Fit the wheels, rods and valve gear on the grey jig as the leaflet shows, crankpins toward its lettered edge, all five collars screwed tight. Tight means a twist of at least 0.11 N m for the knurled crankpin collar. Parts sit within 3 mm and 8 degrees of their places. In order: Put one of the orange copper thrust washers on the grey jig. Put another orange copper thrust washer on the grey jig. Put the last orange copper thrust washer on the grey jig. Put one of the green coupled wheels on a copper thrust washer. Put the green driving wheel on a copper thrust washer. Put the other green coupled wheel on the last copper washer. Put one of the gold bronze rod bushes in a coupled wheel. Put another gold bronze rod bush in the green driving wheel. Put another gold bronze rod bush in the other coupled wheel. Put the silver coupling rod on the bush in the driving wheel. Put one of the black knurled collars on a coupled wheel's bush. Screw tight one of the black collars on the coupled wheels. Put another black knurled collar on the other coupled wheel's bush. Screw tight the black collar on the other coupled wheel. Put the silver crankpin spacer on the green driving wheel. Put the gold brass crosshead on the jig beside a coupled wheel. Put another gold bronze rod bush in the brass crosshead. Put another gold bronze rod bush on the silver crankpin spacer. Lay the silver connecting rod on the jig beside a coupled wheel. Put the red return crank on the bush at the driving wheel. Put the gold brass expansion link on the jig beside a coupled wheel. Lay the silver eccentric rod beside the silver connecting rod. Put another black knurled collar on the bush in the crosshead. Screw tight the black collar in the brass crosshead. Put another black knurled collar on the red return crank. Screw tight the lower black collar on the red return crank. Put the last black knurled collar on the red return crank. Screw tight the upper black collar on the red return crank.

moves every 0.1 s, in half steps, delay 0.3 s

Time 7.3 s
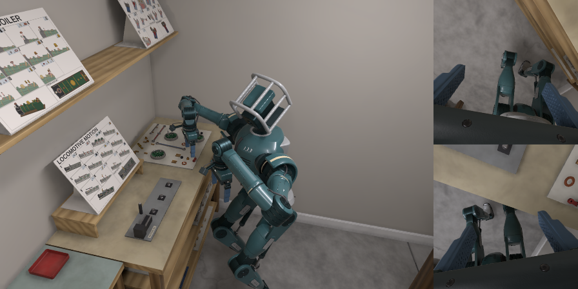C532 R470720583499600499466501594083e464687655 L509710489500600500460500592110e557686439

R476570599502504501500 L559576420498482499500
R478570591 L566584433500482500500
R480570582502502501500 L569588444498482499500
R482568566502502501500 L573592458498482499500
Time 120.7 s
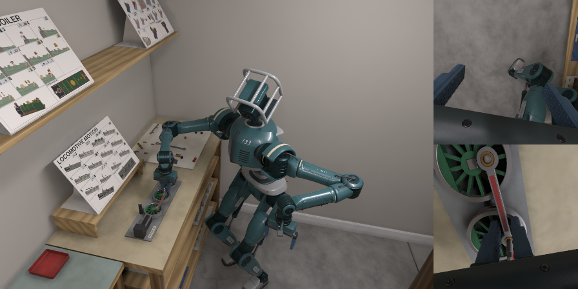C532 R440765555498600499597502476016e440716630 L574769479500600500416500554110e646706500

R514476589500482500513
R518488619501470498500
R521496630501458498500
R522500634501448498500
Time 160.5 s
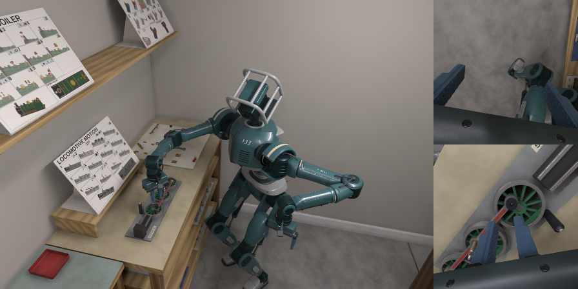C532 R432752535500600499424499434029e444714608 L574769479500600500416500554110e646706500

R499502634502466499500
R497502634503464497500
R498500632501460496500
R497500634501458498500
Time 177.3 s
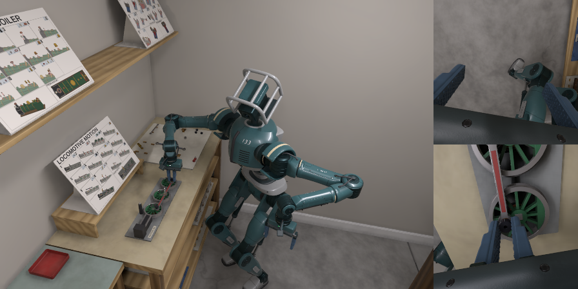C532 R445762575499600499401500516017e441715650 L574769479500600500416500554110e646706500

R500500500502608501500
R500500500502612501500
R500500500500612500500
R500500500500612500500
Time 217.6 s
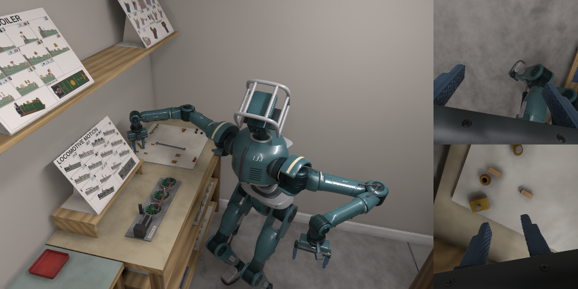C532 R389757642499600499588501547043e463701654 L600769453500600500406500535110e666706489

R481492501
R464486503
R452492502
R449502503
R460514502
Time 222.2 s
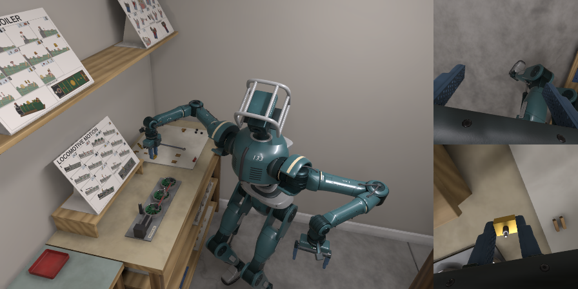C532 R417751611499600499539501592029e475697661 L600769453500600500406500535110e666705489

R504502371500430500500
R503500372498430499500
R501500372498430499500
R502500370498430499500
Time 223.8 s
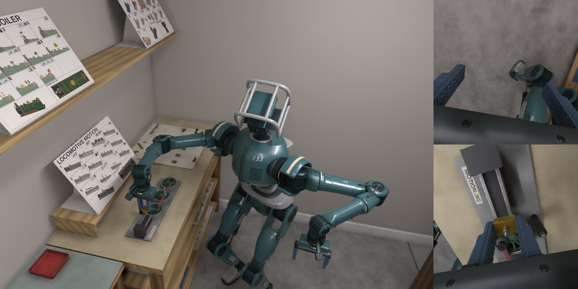C532 R423753509500600499404500527029e435711583 L600769453500600500406500535110e666706489

R498514499
hold
R500502500
hold
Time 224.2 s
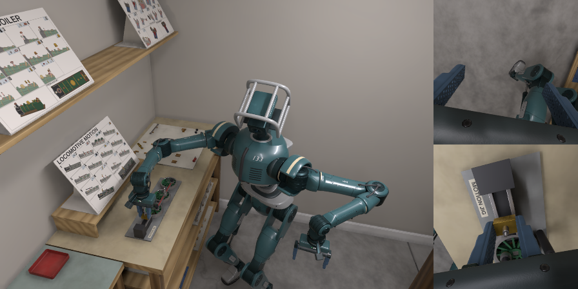C532 R423758504500600499403500524029e436713577 L600769453500600500406500535110e666706489

hold
R502500501
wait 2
R500500500500524500500
R500500500500550500500
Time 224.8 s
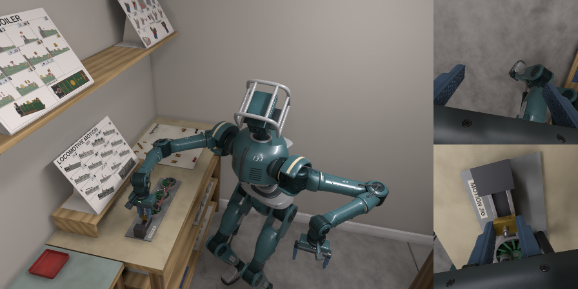C532 R423758504500600499403500524029e436713577 L600769453500600500406500535110e666706489

R500500500499578502500
R500500500499594502500
R500498500500602500500
R500498500500608500500
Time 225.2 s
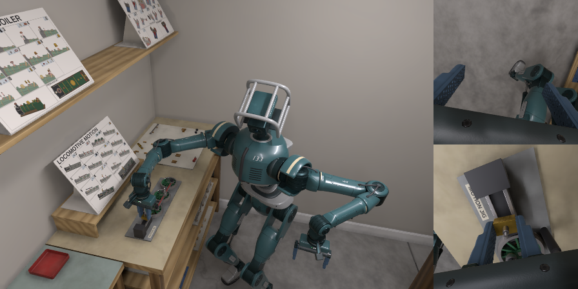C532 R423758504500600499408500540029e436714577 L600769453500600500406500535110e666706489

R500500500500606500500
R500500500500598500500
R500498500500582500500
R500500500500562500500
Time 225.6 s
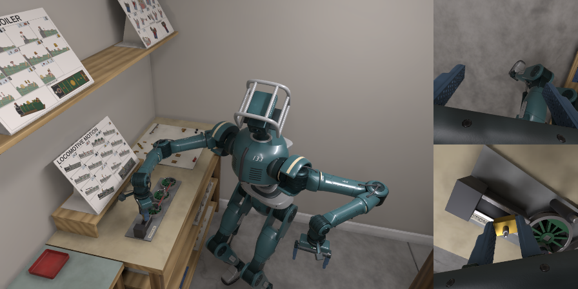C532 R423758504500600499466501594029e436715577 L600769453500600500406500535110e666706489

R500500500500538500500
R500500500500516500500
R500498500500504500500
hold
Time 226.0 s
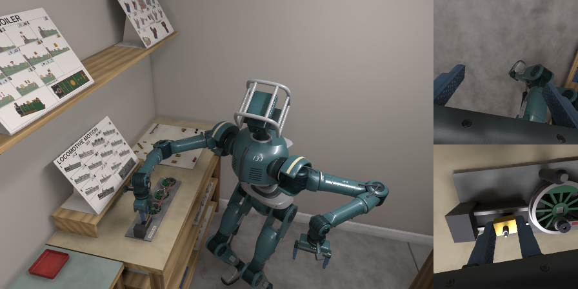C532 R423758504500600499520501598029e436716577 L600769453500600500406500535110e666706489

hold
R500500500
hold
R499504502501502502500
R498506501503504503500
R498510501
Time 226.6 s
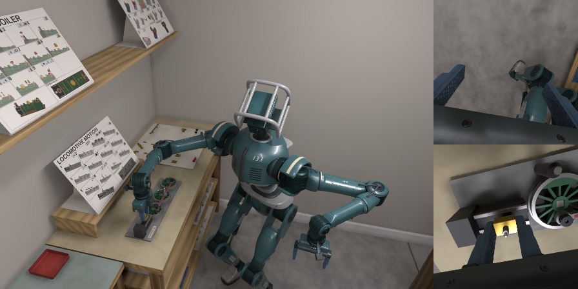C532 R423758504500600499523501597029e436716577 L600769453500600500406500535110e666706489

R500510500
R500510500
R500510500
R500510500
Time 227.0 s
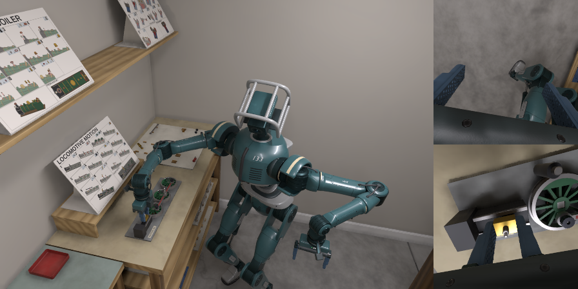C532 R423760504499600501525500597029e437716577 L600769453500600500406500535110e666706489

R499510502
R499506502
hold
hold
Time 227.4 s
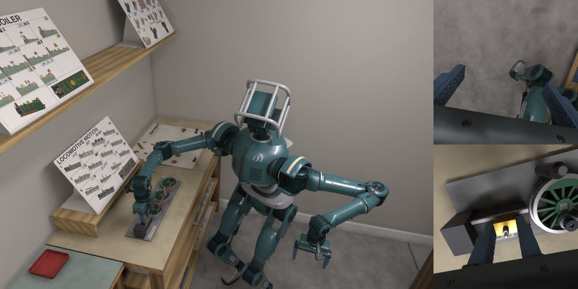C532 R423762504499600501525500597029e437717577 L600769453500600500406500535110e666706489

R500500500500500500500
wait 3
R500500500500500500514
R500500500500500500507
hold
hold
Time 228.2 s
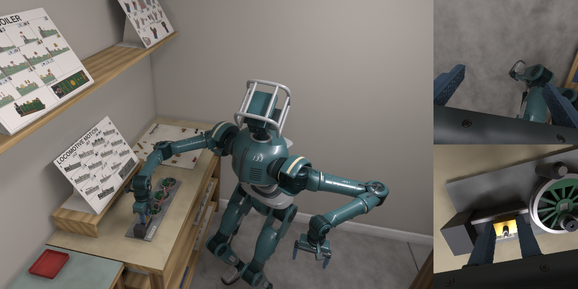C532 R423762504499600500525500597029e437717577 L600769453500600500406500535110e666706489

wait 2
R500486500
R500466506502500501500
R501440527502504501500
R503426552500508500490
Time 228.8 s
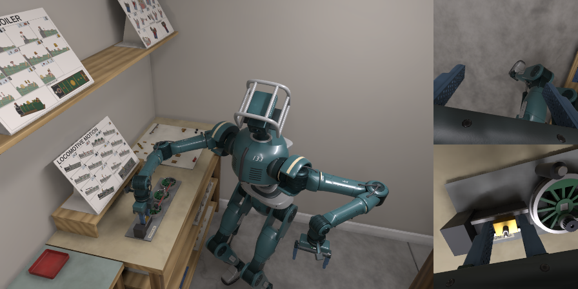C532 R423762504499600500525500597036e437717577 L600769453500600500406500535110e666706489

R505442590500512500500e488464590
R510472619500516500500e495474621
R511492636501520498500
R511498636501522498500
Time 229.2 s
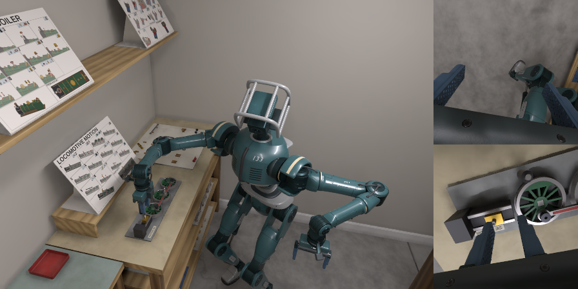C532 R423748515498600500529500596026e434711587 L600769453500600500406500535110e666706489

R511502637501524498500
R511500636501524498500
R513500638501526498500
R513500638501528498500
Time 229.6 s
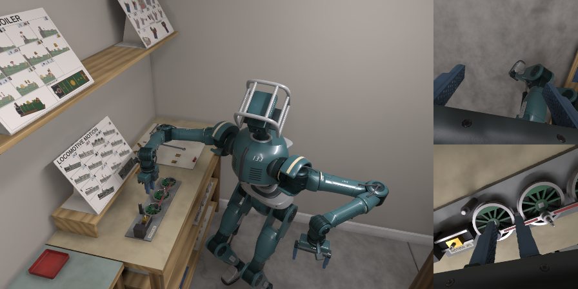C532 R425747543498600500544501590026e437709615 L600769453500600500406500535110e666706489

R511502637501530498500
R511500636501532498500
R511500637500532500500
R511500636500532500500
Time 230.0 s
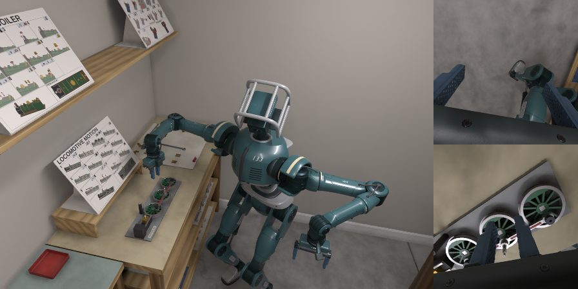C532 R427747571499600500561501580026e451705641 L600769453500600500406500535110e666706489

R512500634501532498500
R511500636501534498500e609478556
R511498637500534500500e605486542
R511498637502534501500
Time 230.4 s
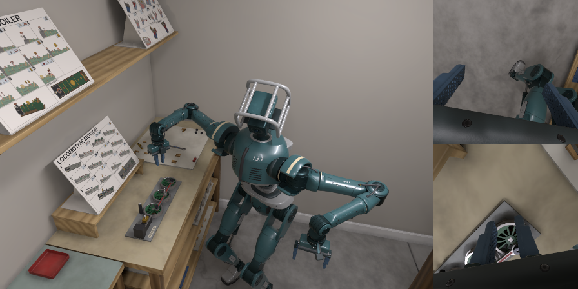C532 R429748600499600500577501563026e473698660 L600769453500600500406500535110e666706489

R511500637502534501500
R511500636500534500500
R511500637500534500500e568496510
R512500634502532501500e552502506
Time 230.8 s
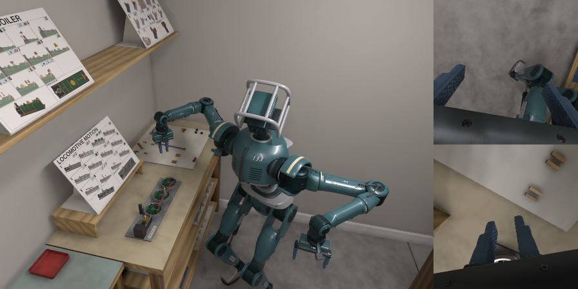C532 R430747625499600500589501545026e490695667 L600769453500600500406500535110e666706489

R512500634502532499500e543498503
R513498636502532501500e529500501
R516498635500530500500e520504501
R520500636500528500500
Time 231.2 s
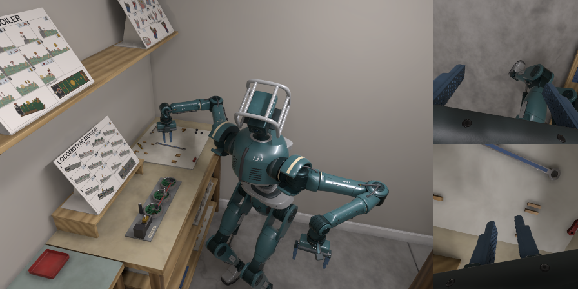C532 R432748653499600499597501522026e504694670 L600769453500600500406500535110e666706489

R523500632502526501500
R526500633502524501500
R534498629502522501500
R540500622502520501500e483506502
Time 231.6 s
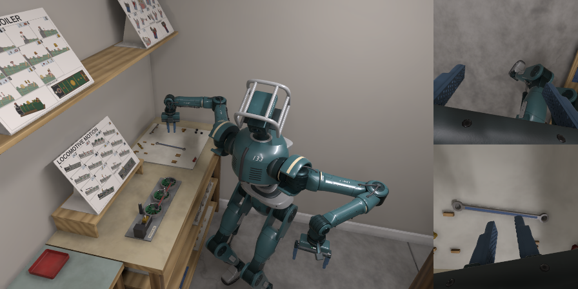C532 R436748685499600499600501499026e509694670 L600769453500600500406500535110e666706489

R541508608502518501500e481512501
R541520596502514501500e477518502
R529536570502510499500e475524502
R518548548502508499500
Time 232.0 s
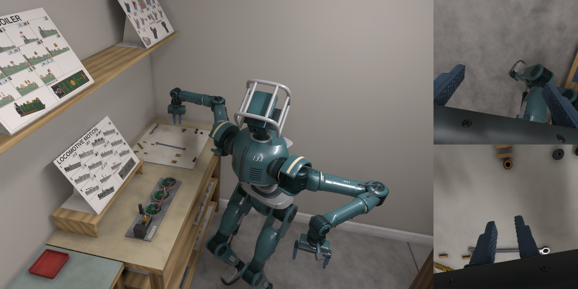C532 R444748711499600499599501483026e507696670 L600769453500600500406500535110e666706489

R506552524502506501500
R503546511
R499530502
R498518499
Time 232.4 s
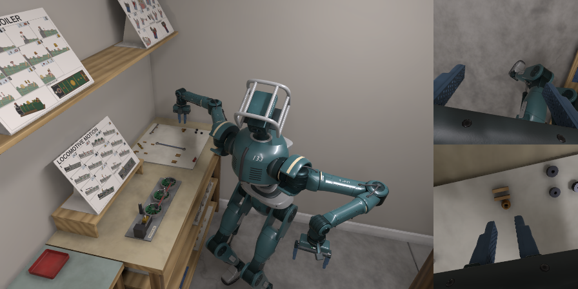C532 R448756722499600499597501477026e503699670 L600769453500600500406500535110e666706489

hold
R498504499
R500502500
hold
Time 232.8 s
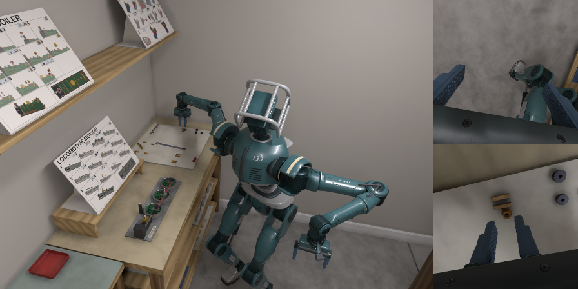C532 R448762722499600499597501477026e502703670 L600769453500600500406500535110e666706489

hold
hold
R501514498
R501526496
R501532498
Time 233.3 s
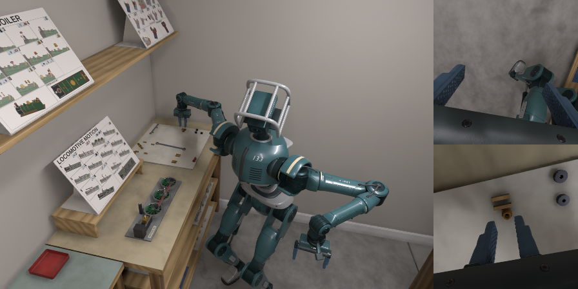C532 R448762722499600500597501477026e502703670 L600769453500600500406500535110e666706489

R502532501500502500500
R500526500
R500518500
R500510500
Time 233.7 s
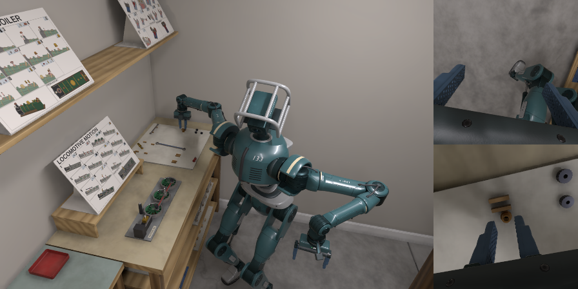C532 R448768722499600499597501477026e503706670 L600769453500600500406500535110e666706489

hold
hold
R500498500500500500474
hold
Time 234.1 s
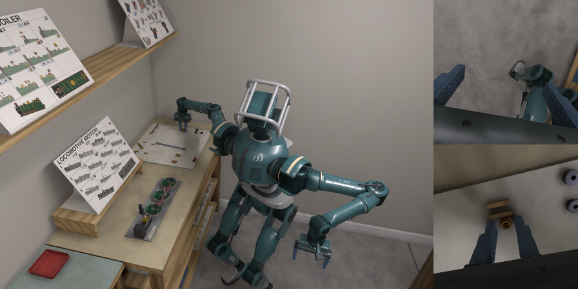C532 R449771722499600499597501476026e502707670 L600769453500600500406500535110e666706489

hold
hold
hold
hold
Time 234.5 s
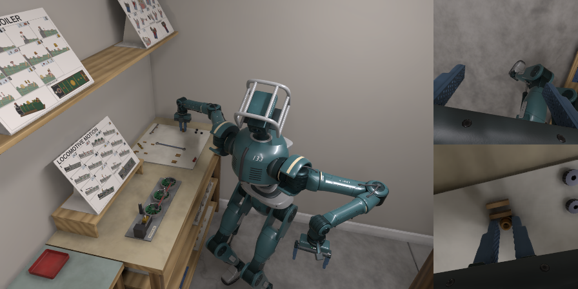C532 R449771722499600499597501476015e502707670 L600769453500600500406500535110e666706489

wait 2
R500486500
R499468498
R498438493500498500500
R492414483500494500500
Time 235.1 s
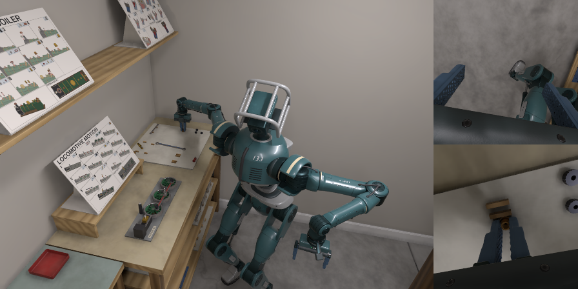C532 R449770722499600499597501476012e503707670 L600769453500600500406500535110e666706489

R478406457498492499500e518456496
R465420429498490499500e517464498
R454448403498488499500e519474497
R453480388500488500500e519486499
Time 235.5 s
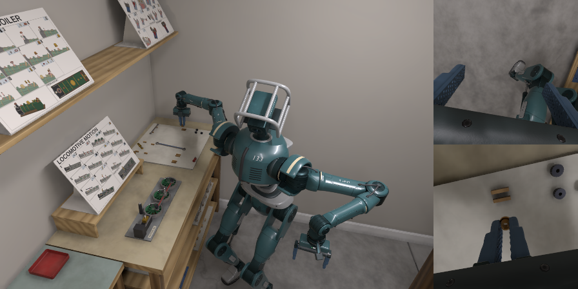C532 R447756720499600500598501478012e504701670 L600769453500600500406500535110e666706489

R456496377498486499500
R463500374498484499500
R472502372498484499500
R477502370498482501500e500502500
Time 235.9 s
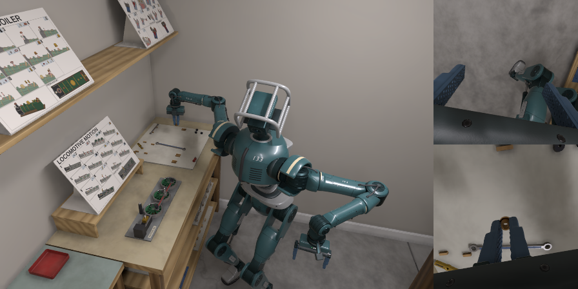C532 R438747695499600500599501488012e509694670 L600769453500600500406500535110e666706489

R479502368498482501500e494504500
R483502371498480499500e484502500
R485502370498480499500e471498499
R486500368498480499500e461502498
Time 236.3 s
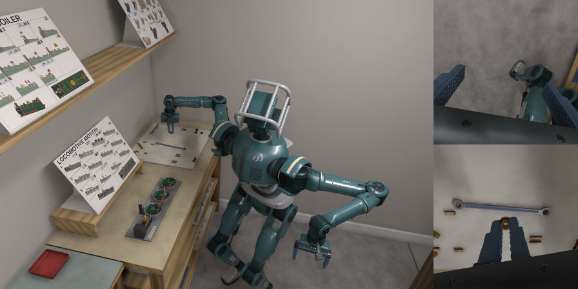C532 R434747672499600500600501499012e509693670 L600769453500600500406500535110e666706489

R487500370498480499500e451506497
R490502369498478499500
R489502371498478499500
R490502369500478500500
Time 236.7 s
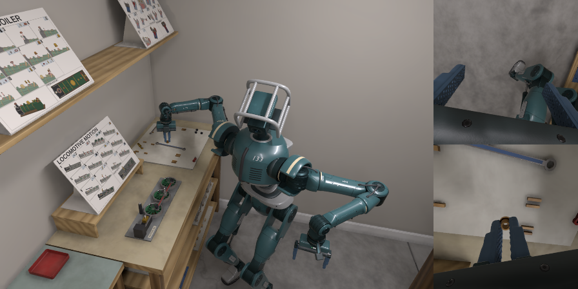C532 R431747645499600499599501514012e504693670 L600769453500600500406500535110e666706489

R490500369500478500500
R489500371498478499500e402524465
R490500369498478499500
R488500368498478501500
